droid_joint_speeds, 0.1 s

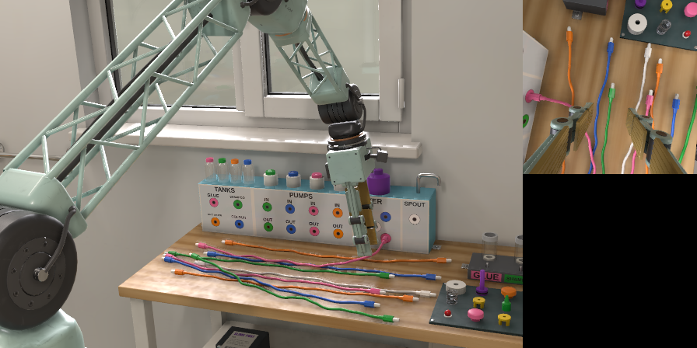R joints 10 58 76 -13 45 88, 963 -219 95, 1 -17 -99, -100 -3 0, 60. Torso joints 153. Camera -576 -621 761, 88 38 -29, 38 -92 -6

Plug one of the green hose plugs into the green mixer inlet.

[0.04, 0.09, -0.02, -0.01, -0.08, -0.01, 0.88, 0.000]
